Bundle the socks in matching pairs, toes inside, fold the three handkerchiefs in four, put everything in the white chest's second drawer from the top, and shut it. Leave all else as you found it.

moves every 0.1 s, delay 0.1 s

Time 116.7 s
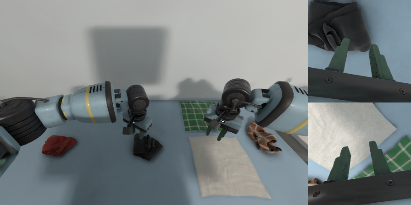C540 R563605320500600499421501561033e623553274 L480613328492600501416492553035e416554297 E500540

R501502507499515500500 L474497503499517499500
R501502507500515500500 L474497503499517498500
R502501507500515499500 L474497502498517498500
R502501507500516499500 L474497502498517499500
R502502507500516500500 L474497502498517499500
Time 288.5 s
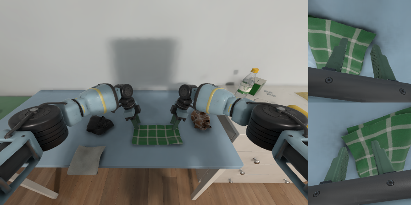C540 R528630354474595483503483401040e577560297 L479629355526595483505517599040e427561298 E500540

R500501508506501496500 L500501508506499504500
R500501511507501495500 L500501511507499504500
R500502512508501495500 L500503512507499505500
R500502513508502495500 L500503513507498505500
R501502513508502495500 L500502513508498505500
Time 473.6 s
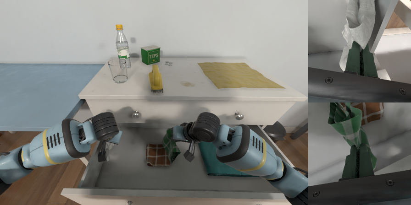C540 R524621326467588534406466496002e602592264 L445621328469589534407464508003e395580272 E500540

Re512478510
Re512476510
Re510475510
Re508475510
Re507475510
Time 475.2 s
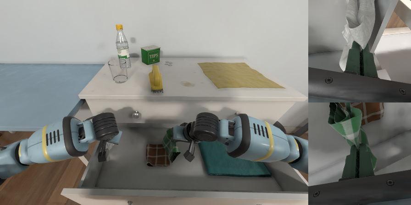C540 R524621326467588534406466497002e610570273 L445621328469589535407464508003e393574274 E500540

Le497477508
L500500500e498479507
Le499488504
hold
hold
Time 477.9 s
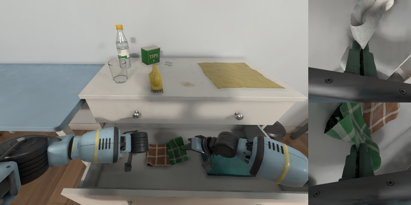C540 R538640326445576535418443496002e623577257 L458640327447578534419441508003e417576285 E500540

R509509500500500502500 L511509500500500502500
R508508500500500502500 L510508500500500502500
R505505500500500502500
hold
L500500500
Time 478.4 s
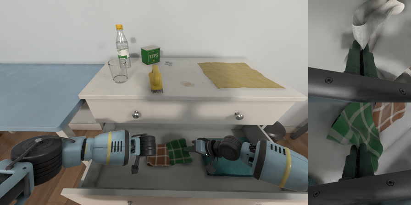C540 R542644326442574535420440496002e624577255 L463644327444576534422438508003e424577285 E500540

hold
hold
R500500500
R501501500 L501501500500500501500
R503502500 L503502500
R505502499 L504503499
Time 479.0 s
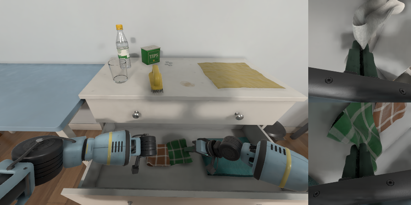C540 R543644326442574535420440496002e624577255 L464644327444575534422438508003e425578285 E500540

R505502499 L504503500501500501500
R505503500500500501500 L504503500
R505503501 L505502500
R506503500 L504502500
R506502500 L504503500500500501500
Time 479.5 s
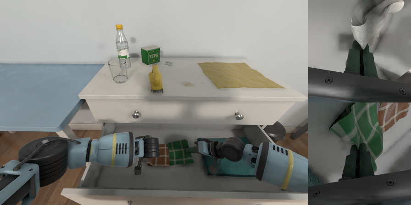C540 R545646326442573535421439496002e625577253 L466646327443574535423437508003e428579285 E500540

R505503500500500501500 L505503500
R505503500 L505503500
R505503500 L504503500
R505502500 L504503500500500501500
R505503500 L505503499
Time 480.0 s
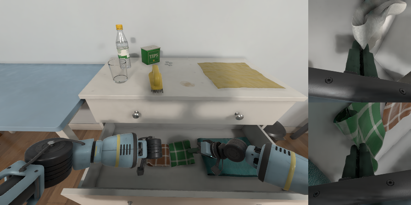C540 R548647326441573535421438495002e626577252 L468647327442574535423437508003e431580285 E500540

R505503500500500501500 L505503499
R505503500 L504503500
R505502500 L504502500500500501500
R505502499 L505502500
R505503499500500501500 L505503500501500501500
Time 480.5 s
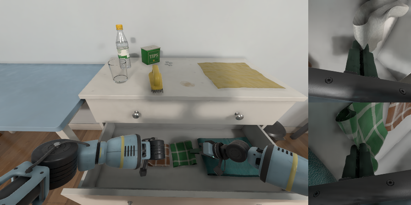C540 R551649326440572535422438495002e626578251 L471649327441573535424435508003e434581284 E500540

R505503500 L505503500
R505503500 L504503500
R505503500 L504502500
L503502500
L502501500
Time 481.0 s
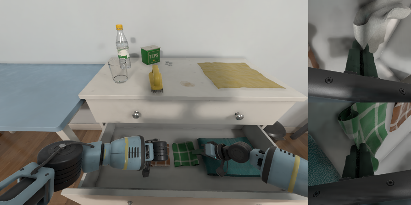C540 R554650325440572535422437495002e627578250 L473650327441573535424435507003e437582284 E500540

L500500500500500501500
hold
L500500500
R500500500500500501520 L500500500500500500519
hold
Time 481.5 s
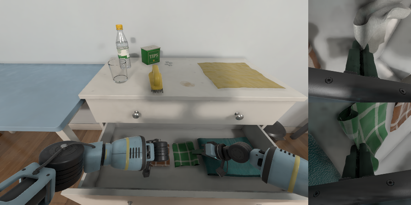C540 R554650325440572535422437495002e627578250 L473650327440572535425434507003e438582284 E500540

hold
hold
hold
R501500500 L501500500
R503499500 L502500500
R504499500 L503499500
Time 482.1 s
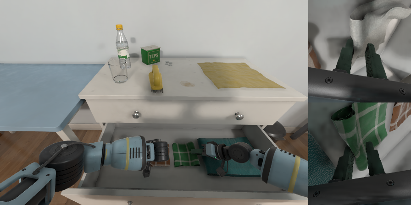C540 R554650325439571535423436495022e627578249 L473650327440572535425434507022e438582284 E500540

R503499500 L504499500
R502500500 L504499500
R503500500 L504499500
R506497499 L505497500
R509493500 L508494500
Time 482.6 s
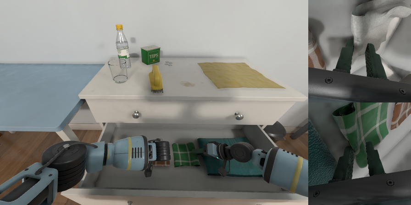C540 R556650325439571535423436495022e628578249 L475650327440572535425434507022e440582284 E500540

R510492500 L510492500
R510492500 L511491499
R511490500e506490498 L511489500e508493503
R511488500 L511488500e508491504
R511486500 L511486500
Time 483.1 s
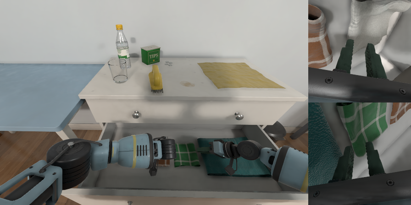C540 R561645325439571535423437495022e631575246 L481645327441572536425434507022e444580284 E500540

R510486499499500499505 L511486499500500500506
R506483498500497497500 L506484499499503496500
R500481495501495493509 L500482496498507491508
R497480493501493491500 L495481494497509489500
R496479493501493491505 L495480493497509488505
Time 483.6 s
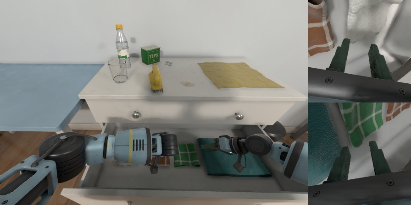C540 R564636323443575533419442491033e634569245 L484636325449577538420441514033e441576287 E500540

R497480493501493491500 L496480493498509488500
R497479493501493491506 L497479493498509489506
R496479493501493491500 L497479494497509489500
R496479493501493491505 L496479494497509489506e468488498
R496479494501493491500 L496479493497509488500e468488496
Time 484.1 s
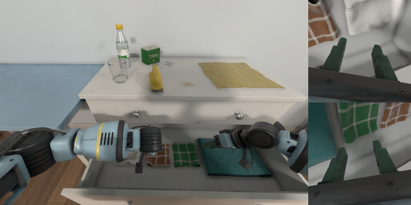C540 R562625320452583527412457479049e635563246 L482625322474588541414460531050e422571287 E500540

R497479494501493491506 L497479492497509488506
R496483493500491491500 L493483493496511493500
R495489492500488492506 L489489493495514499506
R494492493500486493500 L487491494494516502500
R495492493500486493506 L486492494494517502506
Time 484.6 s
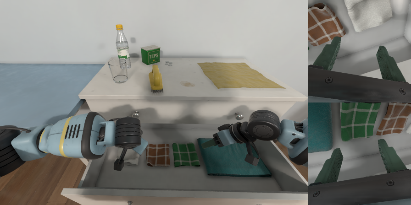C540 R560616316462590521412471463061e635559249 L478616318493593537419473552062e407566285 E500540

R495491493499486493500 L486492494495517502500
R495491493499486494506e495494510 L485492494494517503506
R496492493500487494500e495493510 L486491494494517503500
R496492493500487493506 L486491494494517502506
R495491493500486493500 L486492493494516502500
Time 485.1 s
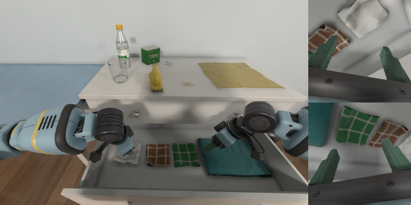C540 R558611312469594511421481442079e632556255 L470611315499596528441477577080e396560281 E500540

R495491493500486493506 L485491493495516502506e485487493
R496492493500486493500 L485491493494517503500
R496492493500487493506 L485491494494517503506
R496491493500487493500 L485491494494517502500
R496491493500486493506 L485491493494517502506
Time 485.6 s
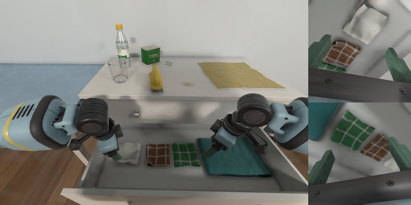C540 R555606309480598505436490423091e629554260 L462606311502598518469484594092e388555277 E500540

R496491493500486493500 L485491493494517502500
R496491494499487493506 L485492493495516502506
R496491494499487493500 L484491493495516503500
R496491494500486493506 L485491494494517503506
R496491494500486493500e492490510 L485491494494517502500
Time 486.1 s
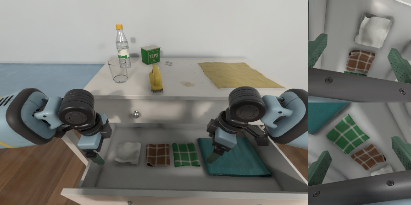C540 R553602305492600500457497410109e624552266 L454601307502600507500493600110e383551273 E500540

R496492494500487493500 L485492494494516502500
R497494496500491496500 L489494496496511502500
R499498498
L500499499500501500500
R500500500
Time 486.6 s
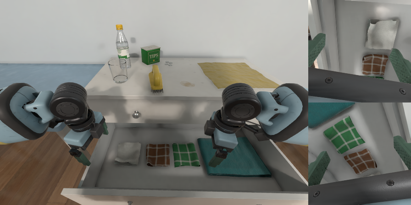C540 R552599303499600500472499404109e621548270 L449599305500600499519501598110e380549271 E500540

hold
R500497500 L500498500
R500492500e498502499 L500493500e502499499
R500486500e497501498 L500486501e503498498
R500482500e496496497 L501481501501500500500e504494497
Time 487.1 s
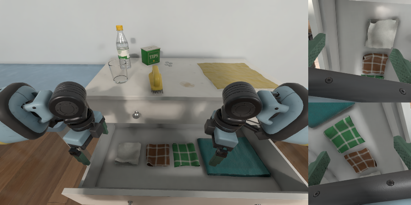C540 R552598304499600500472499404109e621551270 L449598306500600500520500598110e380551272 E500540

R500478500e496490497 L500478500e504490497
R500473501501500500500e496486498 L500473500e504486497
R500474500e496486498 L500474500e504486498
R500478500e496485498 L500477500e503485498
R500479500e497484498 L500480500e503485498
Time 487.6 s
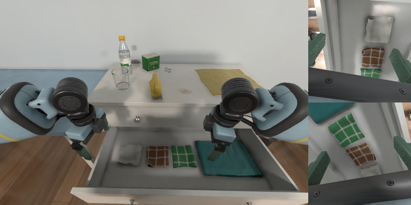C540 R552597307499600500472500404109e619557272 L449597309500600500520500598110e382557274 E500540

R500479500e497485499 L500480500e503485498
R500480500e497485499 L500480500e503485498
R500480500e497485499 L500479500e503484498
R500480501e497484498 L500480501e503484498
R500479500e497483498 L500479500e503483498
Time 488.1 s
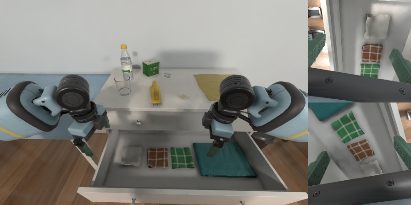C540 R552597310499600500472500404109e618560274 L449597312500600501520499598110e383559275 E500540

R500478500e497482498 L500478500e503482498
R500477500e497482498 L500477500e503482498
R500478500e497482498 L500477500e503482498
R500479500e497482498 L500479500e503483497
R500479500e497483498 L500479500e503483497
